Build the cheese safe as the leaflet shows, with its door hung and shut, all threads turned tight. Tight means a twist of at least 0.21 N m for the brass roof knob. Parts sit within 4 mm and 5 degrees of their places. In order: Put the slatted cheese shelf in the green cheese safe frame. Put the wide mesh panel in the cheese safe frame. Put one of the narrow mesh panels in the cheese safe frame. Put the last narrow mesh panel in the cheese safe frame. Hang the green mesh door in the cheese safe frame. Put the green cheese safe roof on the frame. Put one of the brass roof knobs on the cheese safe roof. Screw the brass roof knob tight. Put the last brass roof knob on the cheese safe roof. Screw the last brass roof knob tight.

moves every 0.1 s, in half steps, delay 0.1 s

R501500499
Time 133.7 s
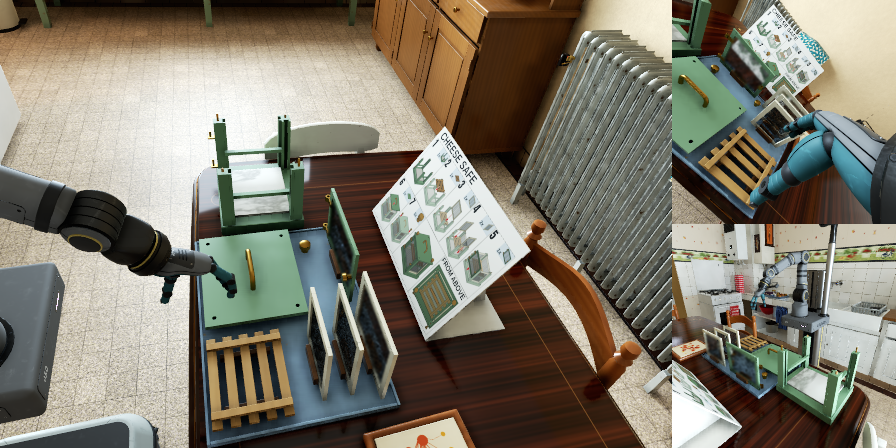C543 R457657366500600500596500527081t513490603i518589604m503590605e360582351

R501494499
R501480499e500482500
R503462500e500464500
R503450500e500452500
R500454500e500452500
R500464500e501458501
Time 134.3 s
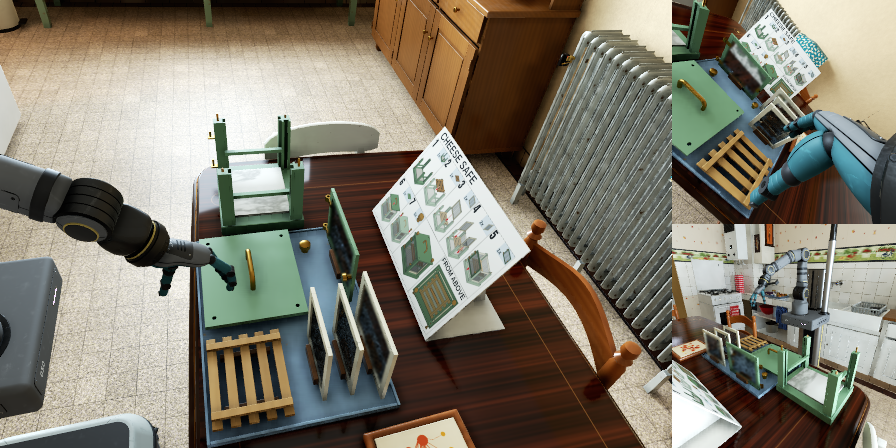C543 R457651366500600500596500527081t513490603i518589604m503590605e360577350

hold
hold
hold
hold
R501498499
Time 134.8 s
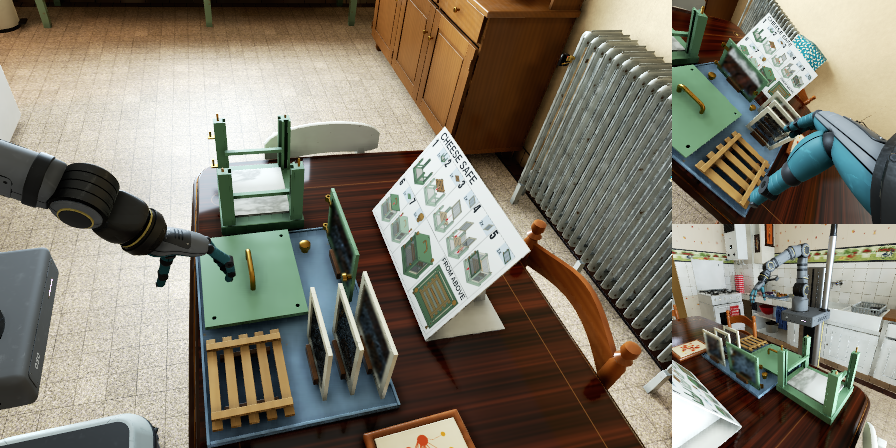C543 R457646366500600500596500527081t513490603i518589604m503590605e360572351

hold
B501501500
B505505500
B512514499
B519523498
B527531498
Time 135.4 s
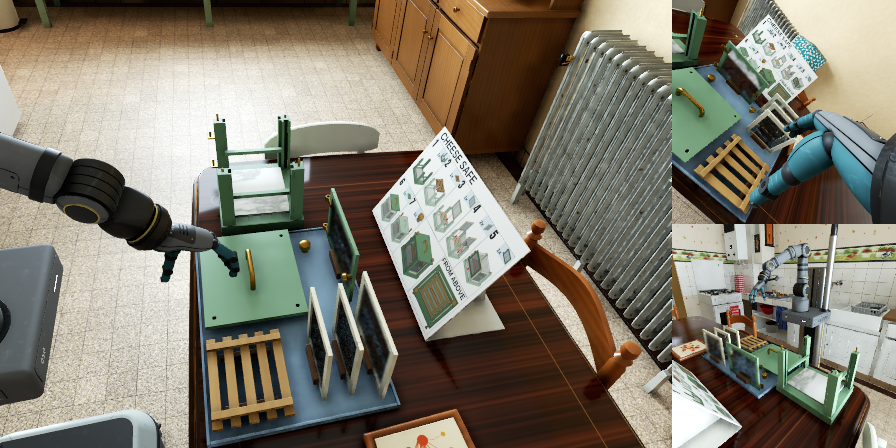C543 R459646369500600500596500527081t513490603i518589604m503590605e361572354

B533538497
B538544497
B541548496
B542550496
B542549496
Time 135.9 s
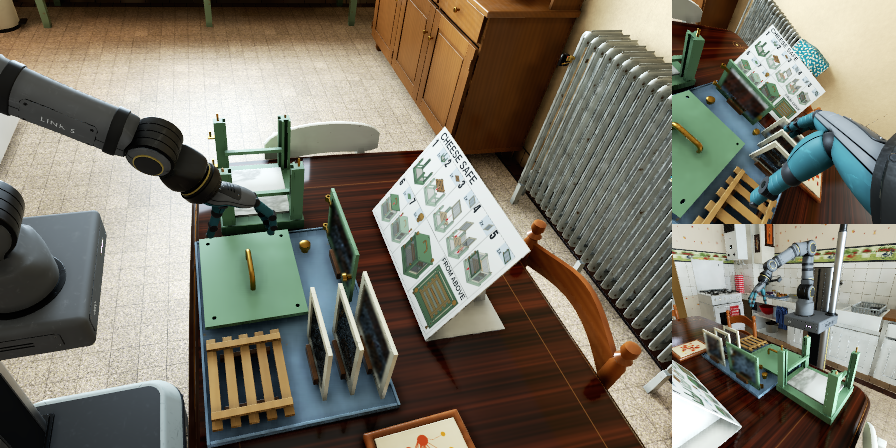C543 R472646396500600500597500526081t513490603i518589604m503590605e373572379

B540547497
B537544497
B533538497
B527531498
B520523499
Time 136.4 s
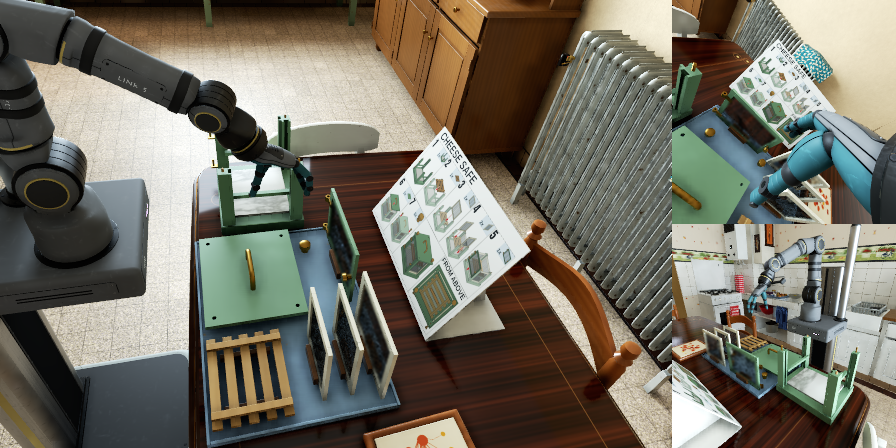C543 R486646423500600500597500524081t513490603i518589604m503590605e387572407

B512514499
hold
hold
hold
hold
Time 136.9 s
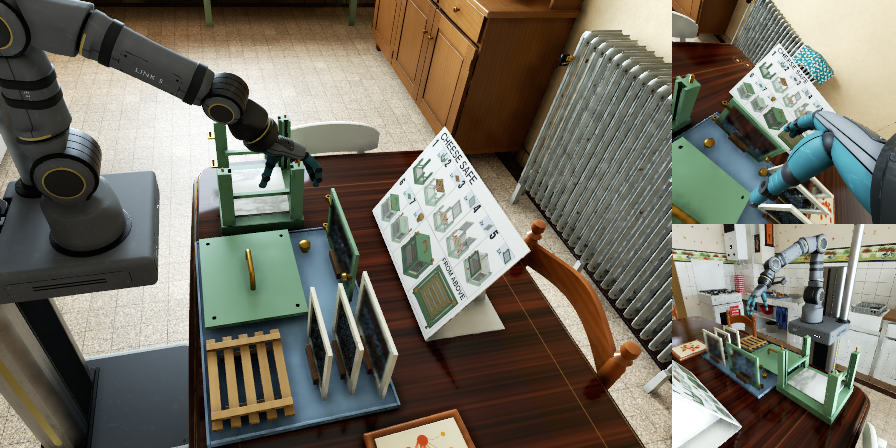C543 R489646428500600500597500524081t513490603i518589604m503590605e391572415

hold
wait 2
R501502496
R498512487500500506500
R493530472500500511500
R487548452501498517500
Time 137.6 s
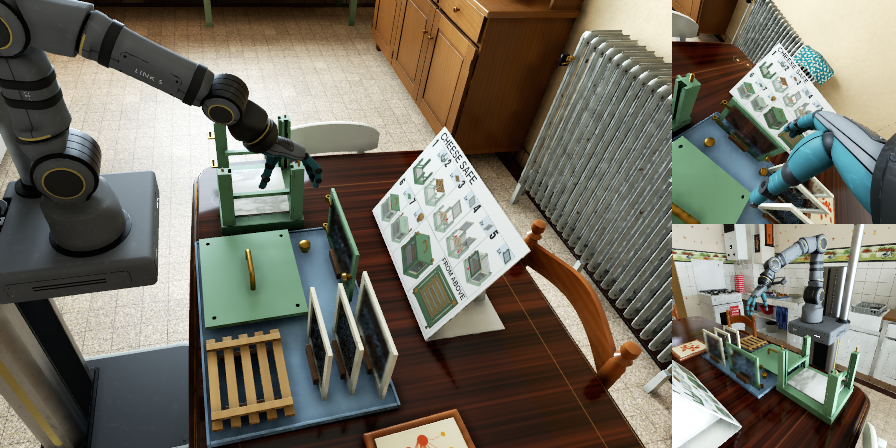C543 R489647427499600500597501524081t513490603i518589604m503590605e391572415

R480564434502496521500
R472576422505494524500
R465582412509494525500
R460584405513494521500
R459580401516496512500
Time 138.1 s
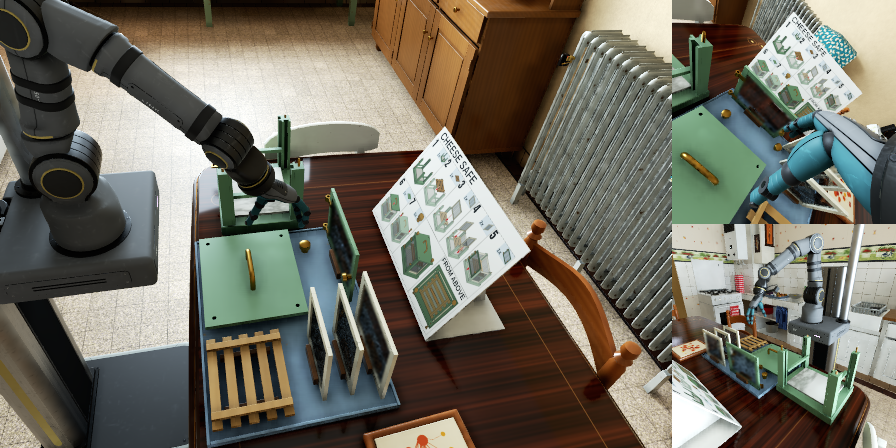C543 R483662412483598503595516528081t513490603i518589604m503590605e401572416

R457576397517496502500
R457570394514498491500
R459562392508502483500e563526466
R461554389501504476500e557528466
R461546392492506473500e551530466
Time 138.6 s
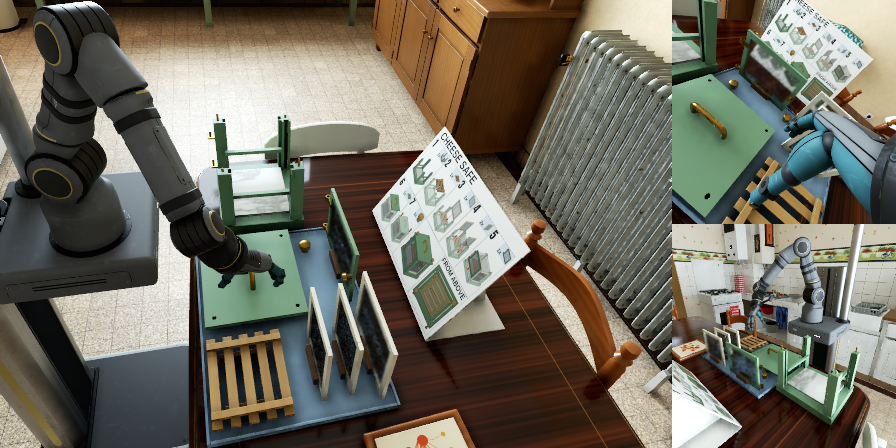C543 R473679389482597514594513531081t513490603i518589604m503590605e417577411

R461538395485506475500e541530465
R463530408482508478500e532526469
R468522423481506482500e523522472
R476516444484504488500e515514481
R486508468490502493500e508508488
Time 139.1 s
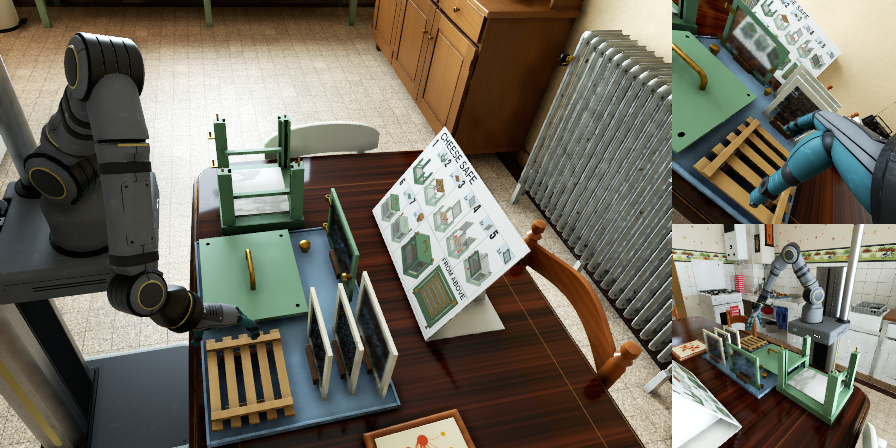C543 R465688365501600506597497526081t513490603i518589604m503590605e427583403

R494504486
hold
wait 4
R501498501
hold
hold
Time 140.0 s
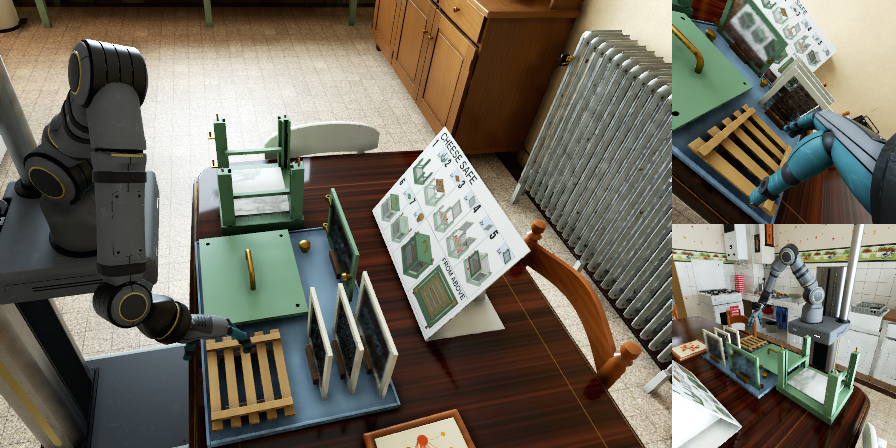C543 R463689361504600501597495525081t513490603i518589604m503590605e428585402

R501500501
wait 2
R500512500t500504501i500497501m500496500
R500524500t500509501i500491501m500491500
R501534499t500511501i500489501m500488500
R501536499t500513500i500488500m500488500
R501536501t500502500i499500500m500499500
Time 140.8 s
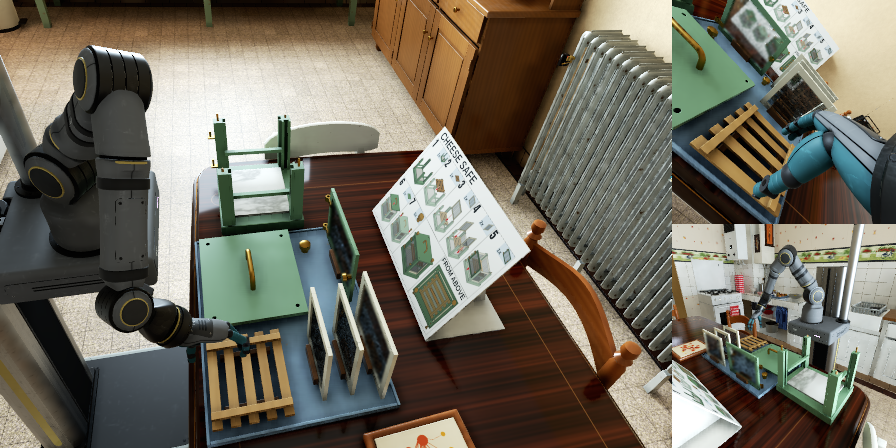C543 R463693361504600501597495525070t513498605i518580606m503581605e430587400

R500536500t500509500i500495500m500497500
R501536501t500503500i500497500m500496500
R501536499i500497500
R500536500t500502500m500499500
R500536500499502501500t500510500i500495500m500498500
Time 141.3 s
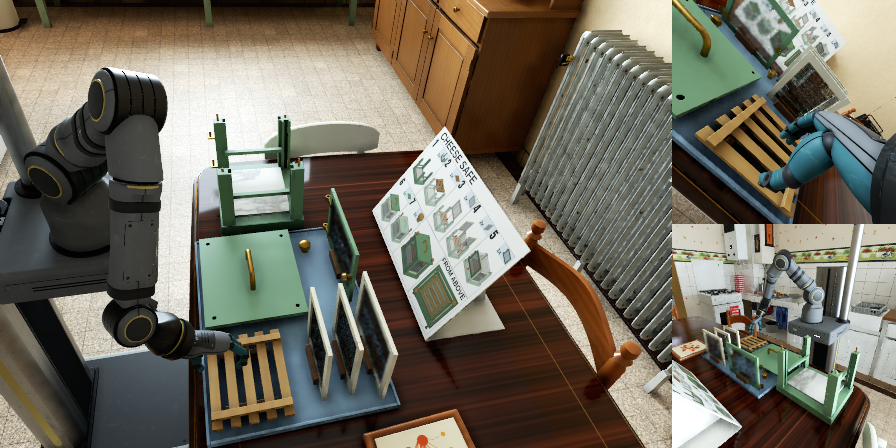C543 R463701361504600501597495525054t513507605i517573606m504573605e435592396

R500536500t500501500i500501500m500499500
R500536500t500497500i500500499
R500536500
R501534501i500499500
R501526501
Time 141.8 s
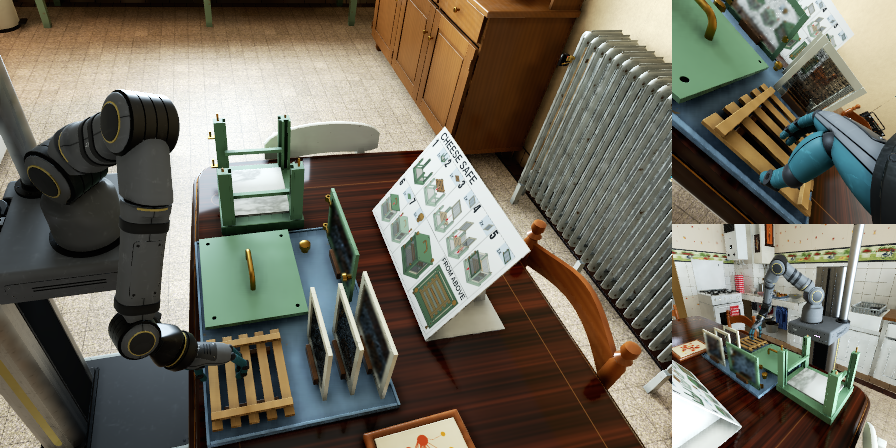C543 R463710361504600501597496524052t513508605i517572605m504572605e439598393

R500518500
hold
hold
hold
Rt500504500i500496500
hold
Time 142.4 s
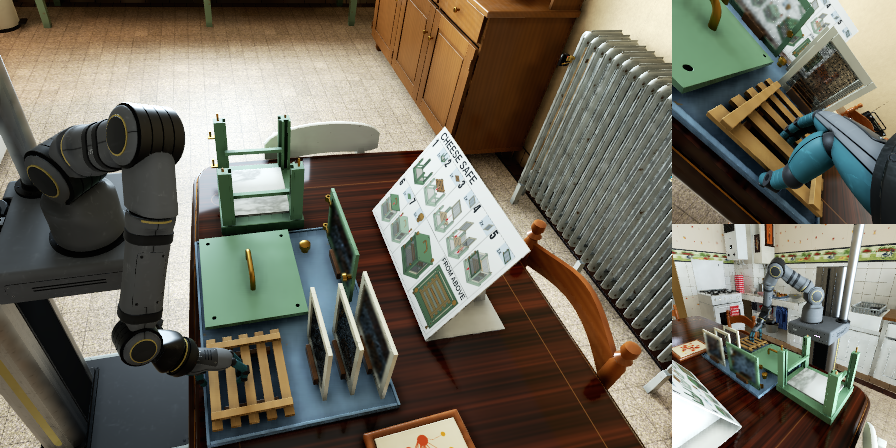C543 R463714361504600501597496524053t513507605i517572606m504572605e440601391

Ri500501500
Rt500499500i500501500
Rt500504500i500496500m500498500
Rt501512498i500491499m500495499
Rt501519497i500487499m500493499
hold
Rt501519496i500486498m500491499
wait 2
Rm500493499
R501488501
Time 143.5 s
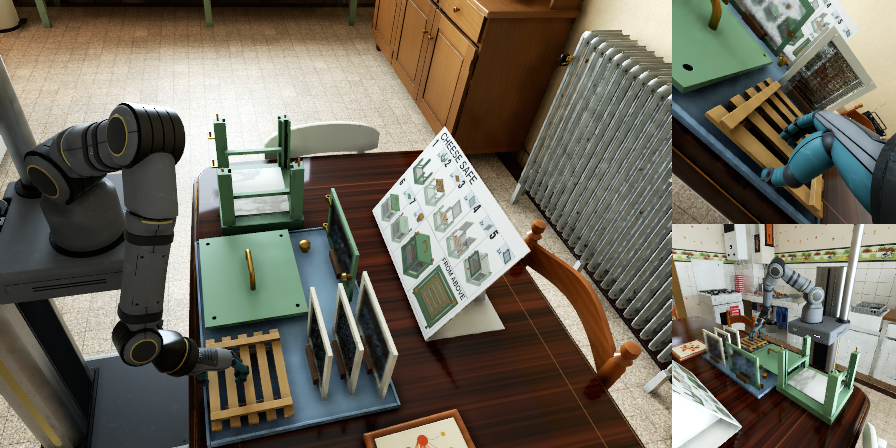C543 R463714361504600501597496524045t513512604i518569605m504570605e440601391

R501470501
R503442503
R504416504
R512390511
R520374519e431418564
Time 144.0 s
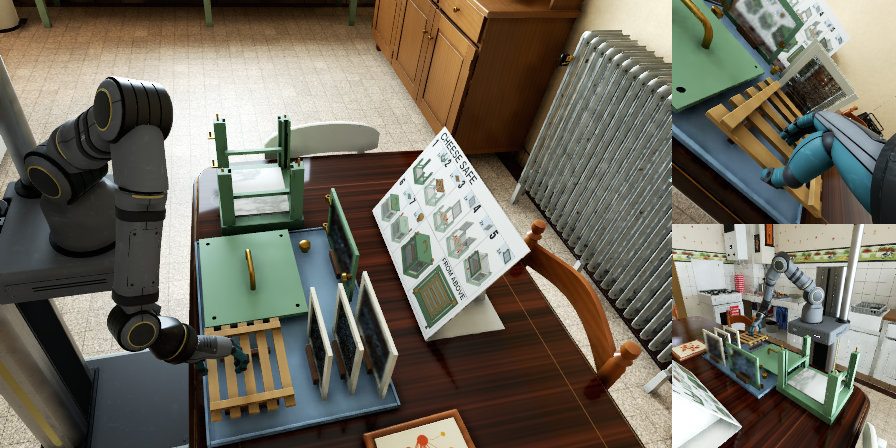C543 R463705361504600501597496524045t513512604i518569605m504570605e436594395

R532366533e414420571
R542364545
R553368561
R565376574
R574388591
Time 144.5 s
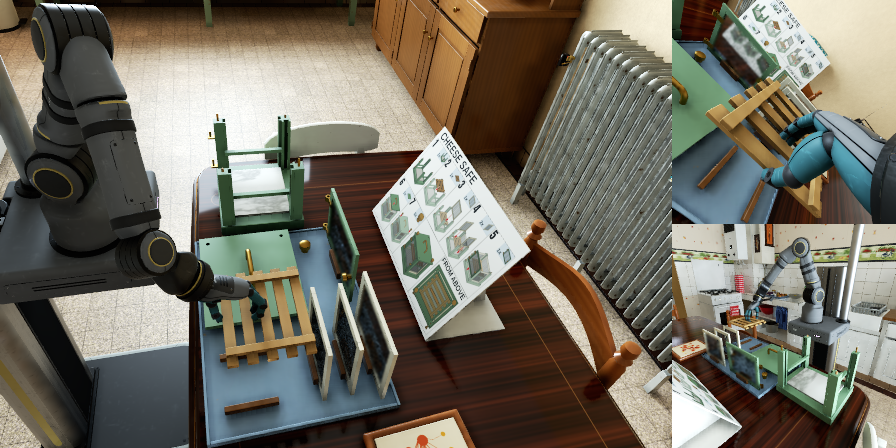C543 R472672371504600500597496524045t513512604i518569605m504570605e415576410

R580400605
R579412618
R575426628
R565442635
R555456640501502499500
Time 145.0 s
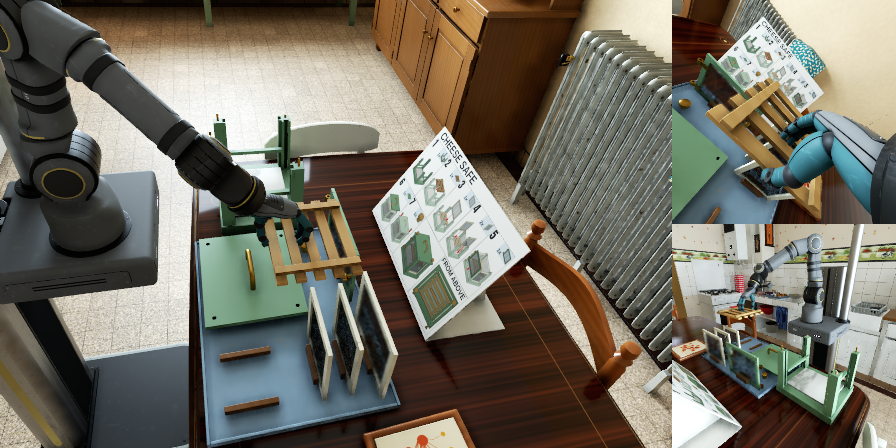C543 R490651398504600500597496525045t513512604i518569605m504570605e397572413

R541468643
R526478645
R509488643
R494494637
R480498632
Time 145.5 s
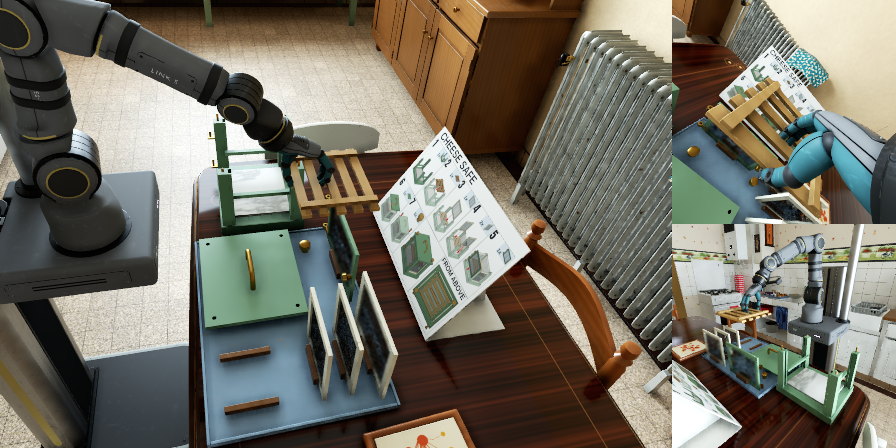C543 R496645431504600500597496524045t513512604i518569605m504570605e396572416

R466502630501502501500
R453506623
R443510619
R434512611501502499500
R427514607
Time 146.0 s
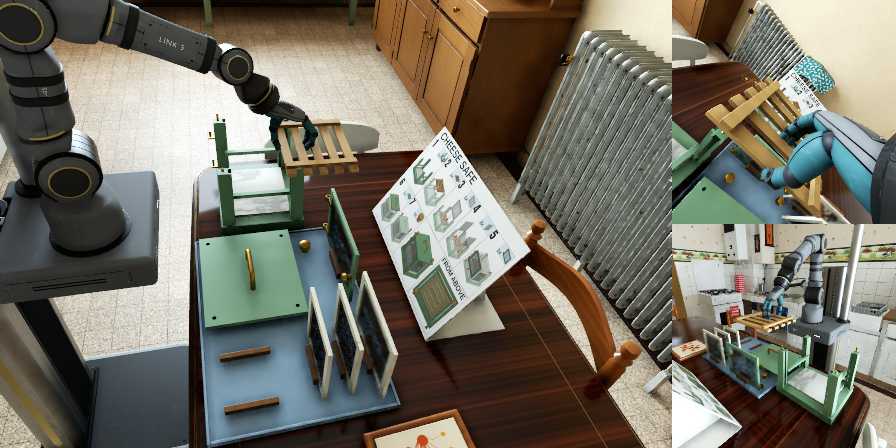C543 R488646458503600500597497523045t513512604i518569605m504570605e395572418

R420518600
R415524593
R413530586
R415534579
R420540570
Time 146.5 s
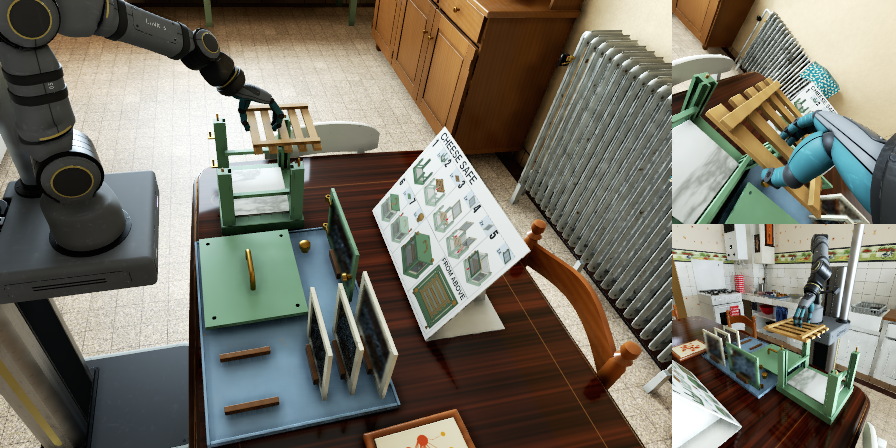C543 R466652483504600500597496523045t513512604i518569605m504570605e393572421

R427546560
R442550547
R456554532
R472548521
R486538509
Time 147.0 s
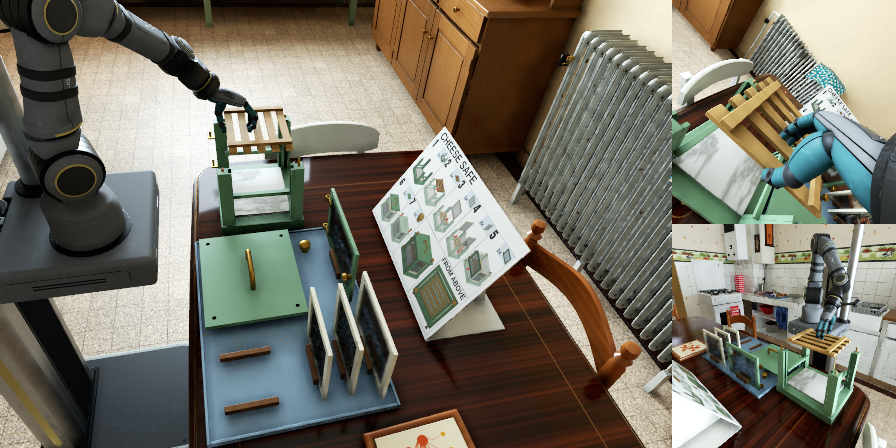C543 R452663495504600500597496523045t513512604i518569605m504570605e398572426

R496522502
hold
hold
hold
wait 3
R503498497
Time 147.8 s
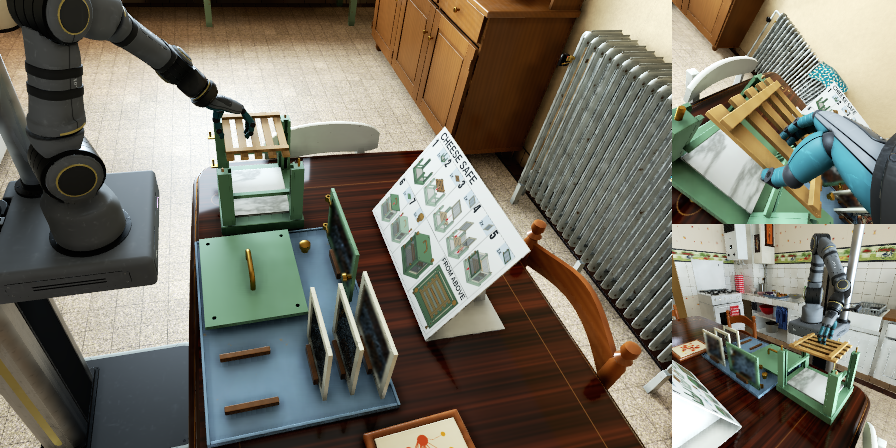C543 R450667496504600501597496523045t513512604i518569605m504570605e400573429

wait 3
R503512500499502499500
R503526500497502497500
R503544500497502497500
R503558500
R503568500t502520497i499487499m500492499
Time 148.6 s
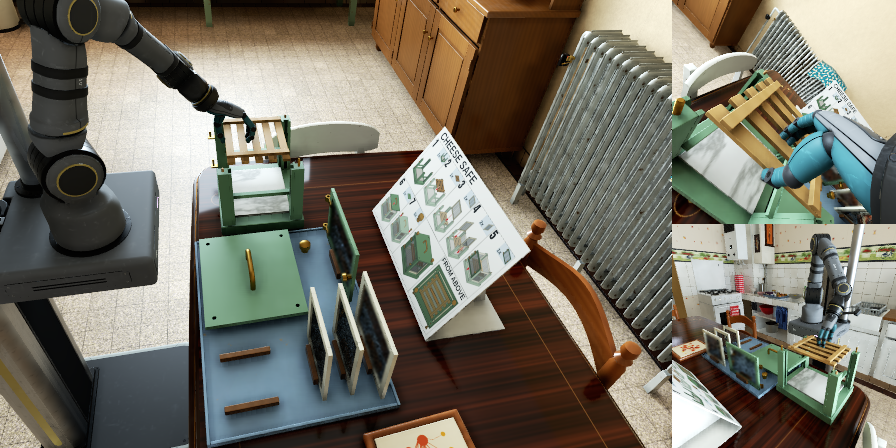C543 R451671496505600499598495522045t513512604i518569605m504570605e403574432

R503570500
R501568499500500500500
R501562499
R501550499
R501536499
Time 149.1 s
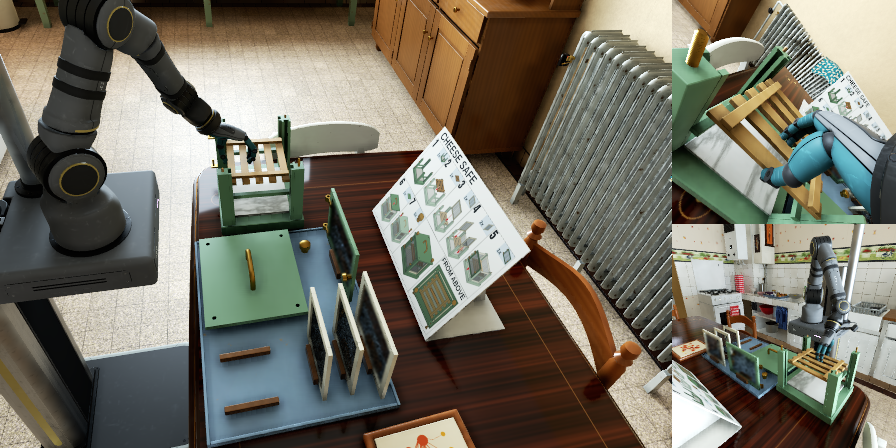C543 R451687496505600498598495521045t513512605i517569605m503569605e413580441

R503522497
R500514497
hold
hold
R501500499
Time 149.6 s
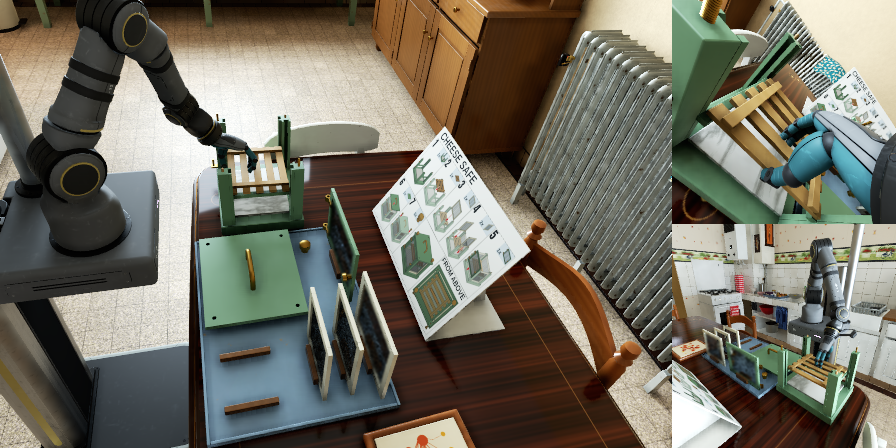C543 R451693496505600499598495521045t514512605i517569605m503569605e416582445

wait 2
Rt500510499i500494500m500496500
Rt500501500i500500501m500500501
Rt500499500i500501500m500501500
Rt500499500i500501500m500502500
R501500499t500498500i500502500m500503500
Rt500498500i500502500m500503500
Rm500503500
Rm500503500
R501496499i500499500
R501490499
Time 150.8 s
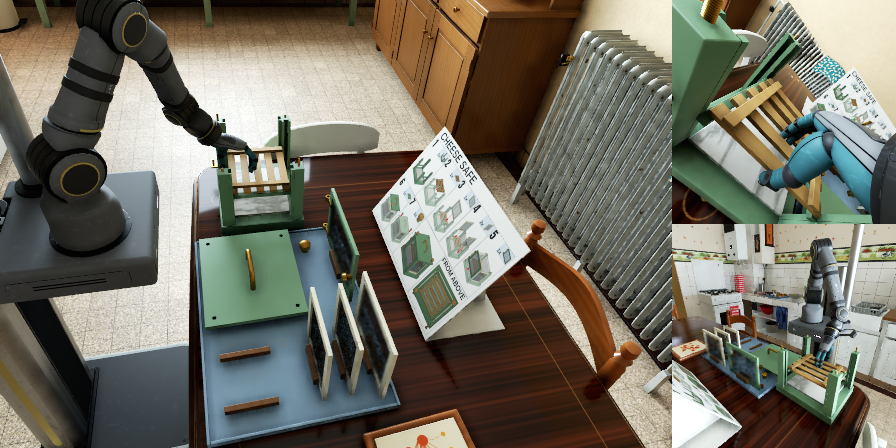C543 R451693496505600499598495521052t513508605i517573606m503573606e416582445

R501482499
R501478499m500499500
R501474499t500498500m500498500
R501474499t500499500
R501476499
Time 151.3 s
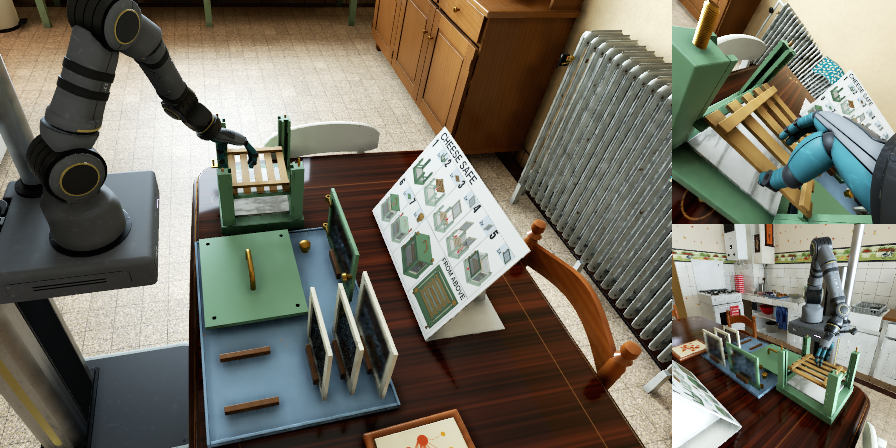C543 R451689496505600499598495521053t513507605i517572606m503573606e414581443

R501482499t499500500
R501488499
hold
hold
R501500499
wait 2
R504478496t500504500i500497500m500494500
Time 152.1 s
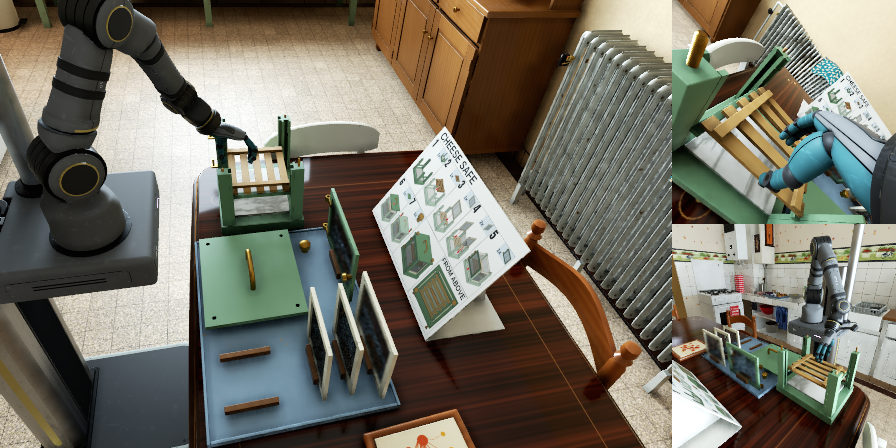C543 R451686496505600499598495521053t513507605i517572606m503572606e412579440

R508452491t500510500i500491500m500489500
R522420480t500510500i501490500m500488500
R540402466t500510499i501489499m500494499
R562398446499500501500t500504499m500494499
R579406431t500504500m500496500
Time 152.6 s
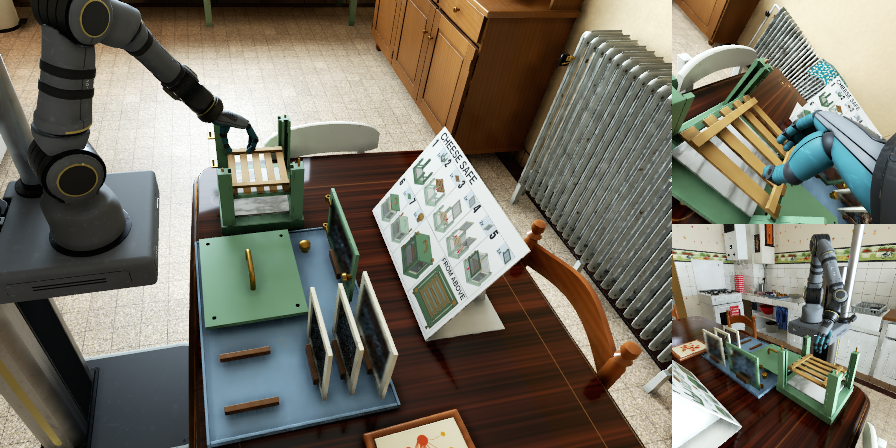C543 R455673493505600499598495521031t513517605i518561606m503561606e405574432

R589420417500498503500t500503500
R596434409t500499500i499500500m500501500
R597446402t500504499i499496499m500498499
R597454399500498500500t500502500i500499500m500499500
R594462394499498501500t500505499i500498500m500498500
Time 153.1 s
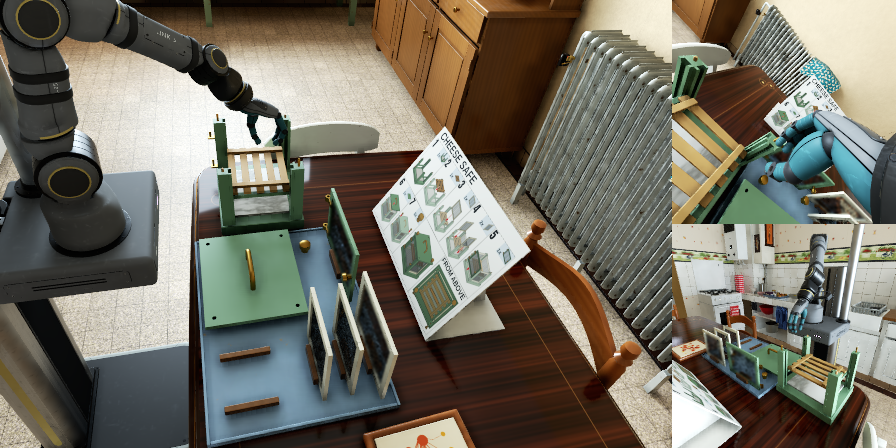C543 R475655474504600499597497522024t513520604i517557605m503557605e396572422

R594468391t501511497i500494499m500496499
R591474388499498501500t500499500i500501500m500501500
R588478386i500503501
R586482383500498500500t499494502
R583484380500498500500
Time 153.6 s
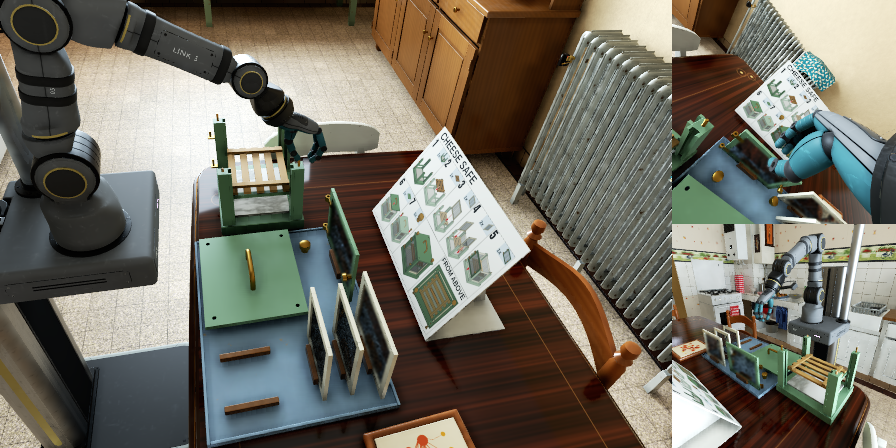C543 R496648449502600499597498523018t513525603i518555605m503556605e401572420

R578486379
R575488376500498500500
R574492375500498500500
R571494372500498500500
R567496371500498500500
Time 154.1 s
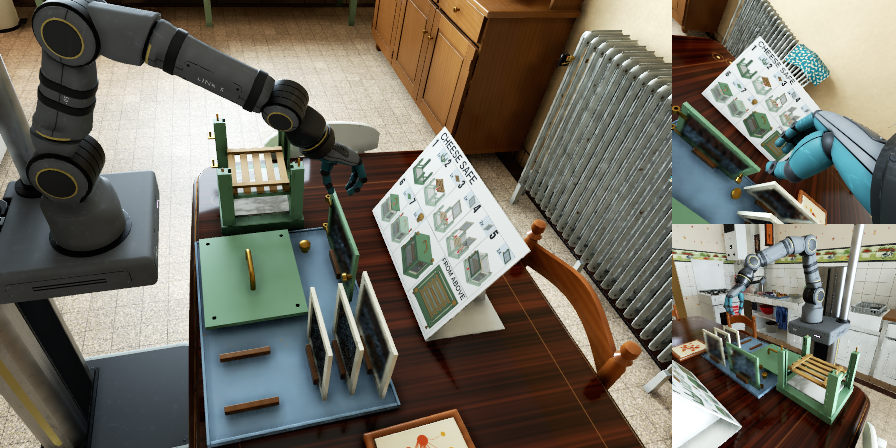C543 R515645421501600499597499524023t512522605i518557606m503557605e415576417

R563496369500498500500
R558498368
R554504372500498500500
R543526393
R530548421500500500500
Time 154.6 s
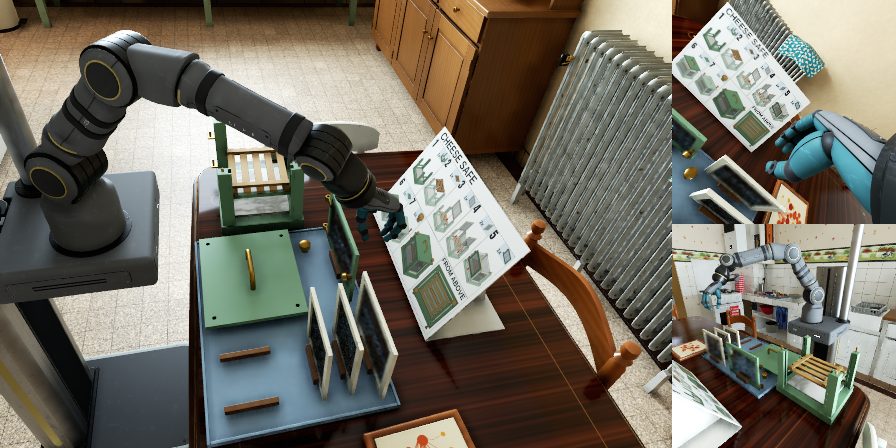C543 R530644391500600500597500526023t512522605i518557606m503557605e432586407

R517560456
R508562480
R501562496
R500562500500500500500
R500560500
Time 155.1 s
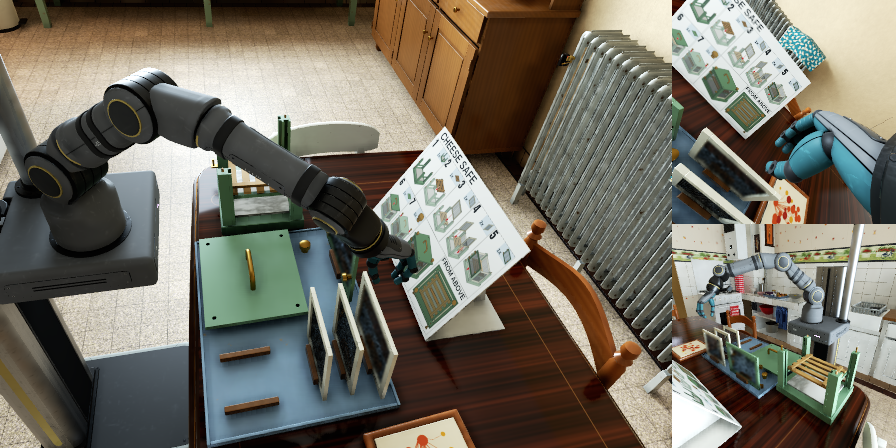C543 R534657380500600500597500526023t512522605i518557606m503557605e439594400

R500562500
R501556501
R500550503
R500536500
R500522500
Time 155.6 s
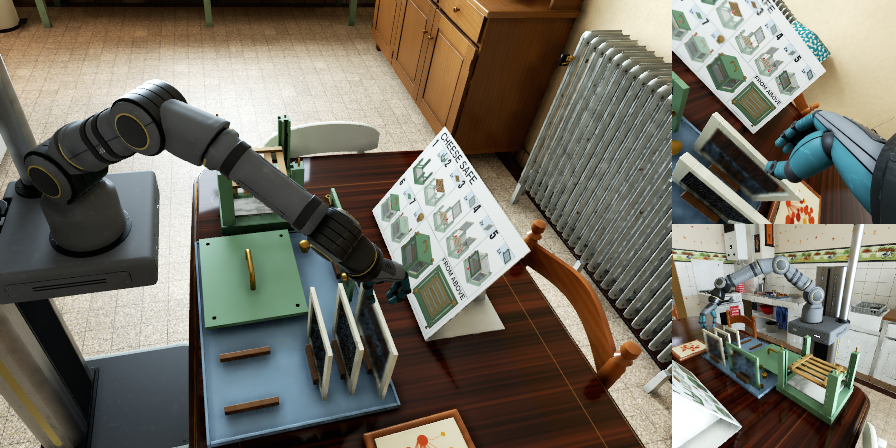C543 R534671380500600500597500526023t512522605i518557606m503557605e441598398

R500510500
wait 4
R500500500
R499500501
hold
hold
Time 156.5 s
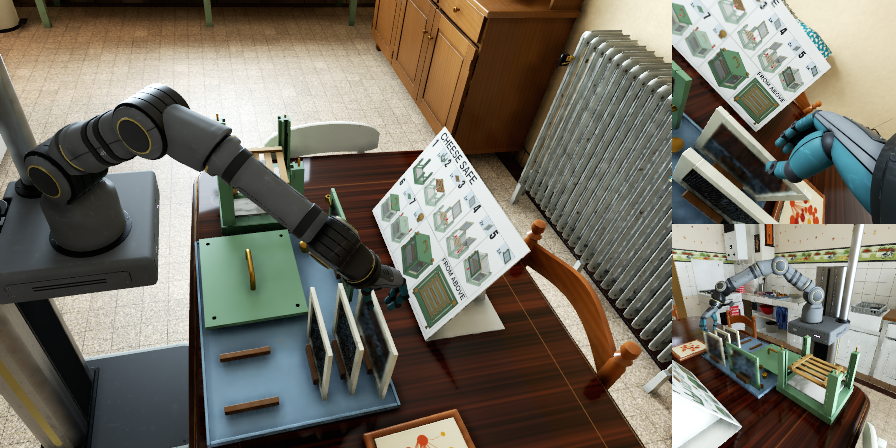C543 R534674380500600500597500526023t512522605i518557606m503557605e442599398

hold
R500512500
R500524500
R500532500
R500528500
R499520501
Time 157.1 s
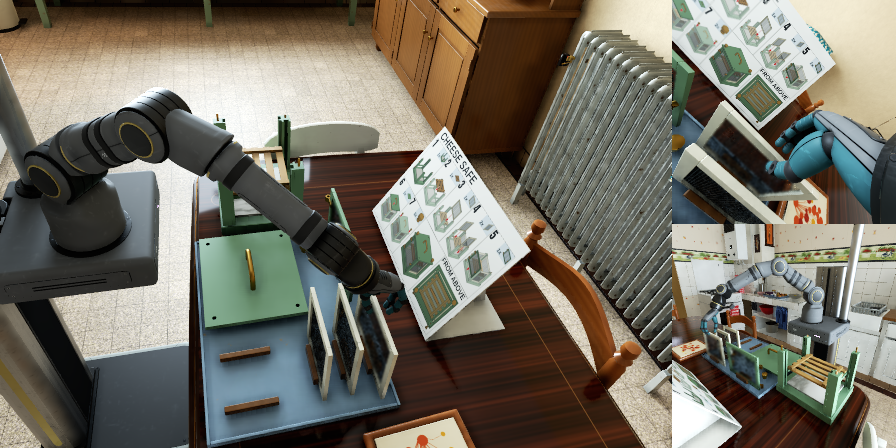C543 R534678380500600500597500526023t512522605i518557606m503557605e442600397

R499512501
R500506500
hold
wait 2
Rt500504500i501497500m500497500
hold
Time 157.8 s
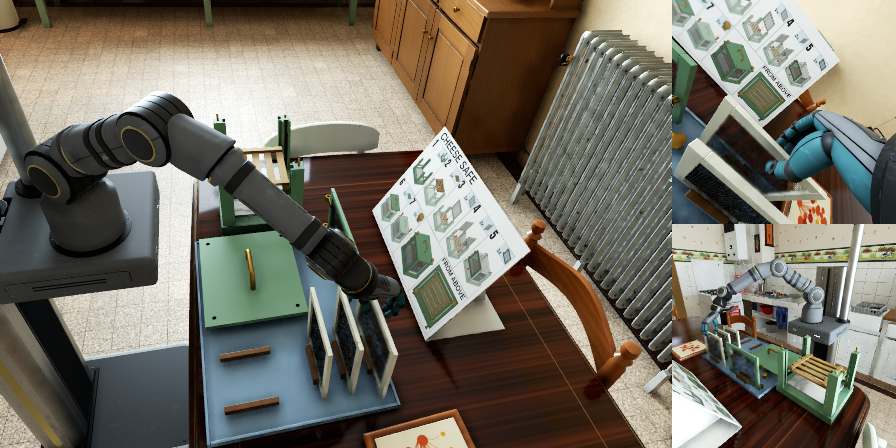C543 R533681380500600500597500526023t512522605i518557606m503557605e443601397

Rt500505500i501497500m500496500
Rt500505500i500497500m500496500
Rt501505500i500497500m500496500
Rt501506500i500496500m500495499
Rt501506499i499496499m500495498
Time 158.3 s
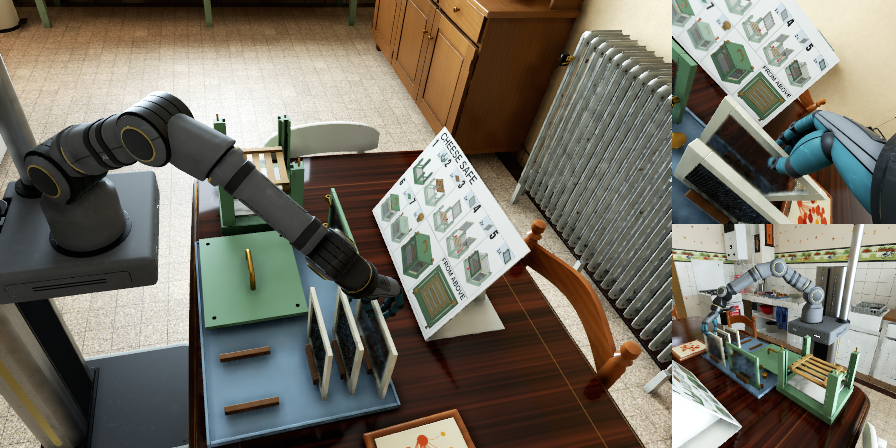C543 R533681380500600500597500526012t513528605i519553606m503552605e443601397

Ri499495499m500495499
Rt501507498i499495498m500495498
Rt501510497i500495498
Rt500510497
Ri500496499
Rt499510497
R500496500
R500478500
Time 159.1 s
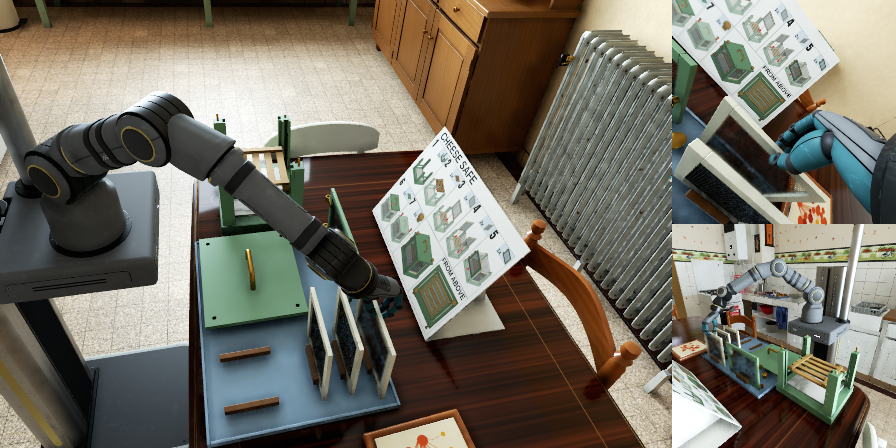C543 R533681380500600500597500526004t513532605i518549605m503548605e443601397

R500456500
R501424501
R500402503
R497378506
R495366511
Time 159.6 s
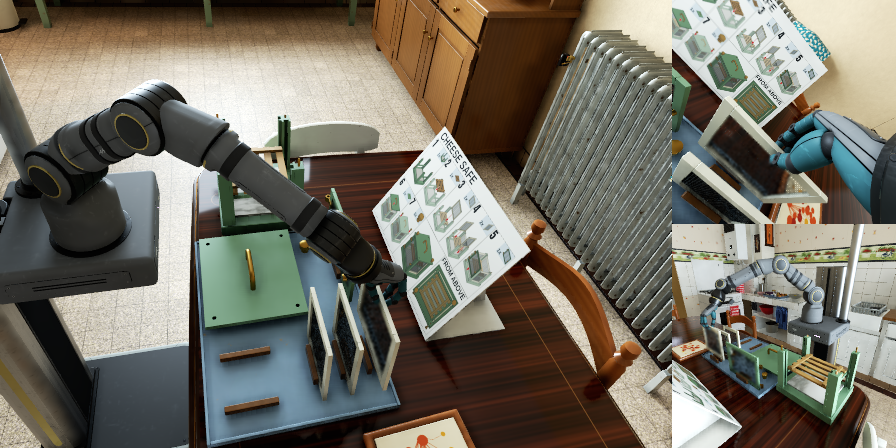C543 R534669380500600500597500526004t513532605i518549605m503548605e440597399

R492362523
R487366537
R478374556499500501500
R471386574
R462410596497500500500
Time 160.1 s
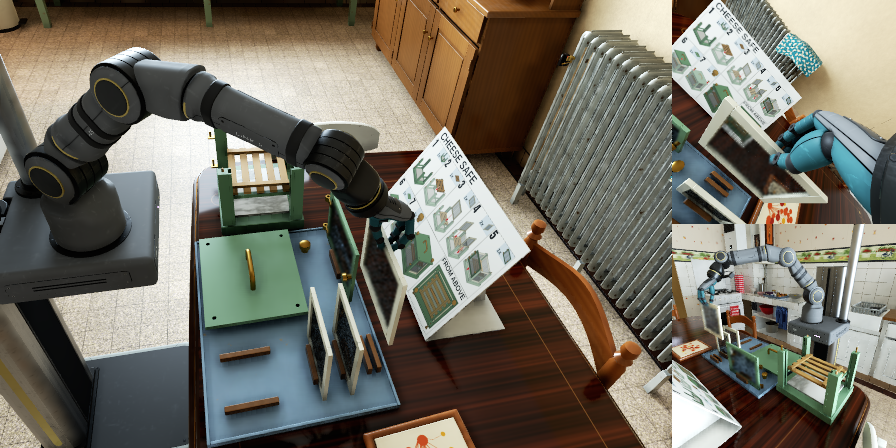C543 R531638387500600500597500526004t513532605i518549605m503548605e433588405

R455434612
R453460623497500500500
R450478629
R450492629497500500500
R450498629
